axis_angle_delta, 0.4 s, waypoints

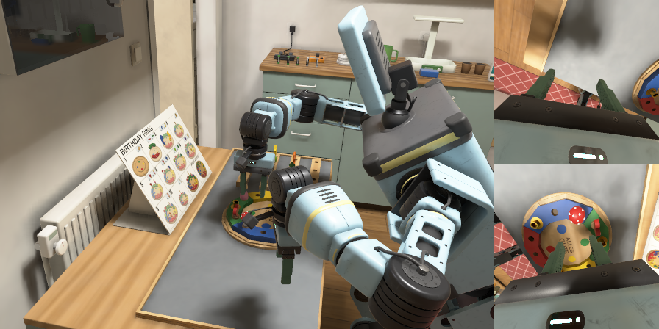R 524 44 145, 0 0 -100, 100 0 0, 47. L 391 354 150, 0 0 -100, 26 -96 0, 80. Base. Camera 331 1111 781, 18 -88 -45, -98 -21 3

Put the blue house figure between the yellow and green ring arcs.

right position: -3.5 -12.4 -1.8; rotation: 0.66 -0.69 0.31 0.1; gripper: 3.0
left position: 0.0 -0.1 0.0; rotation: 0.63 0.78 -0.02 0.1
base: 0.0 0.0 0.0
